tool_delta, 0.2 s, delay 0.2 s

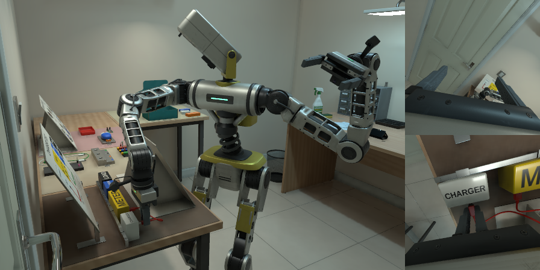R -174 541 866, 3 100 2, -48 -1 88, 12. L 314 67 801, -80 11 -59, -58 -40 71, 110. Base. Camera 581, 0 28 96, 100 -2 0

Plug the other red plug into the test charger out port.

R507500500499500501488 B500500500
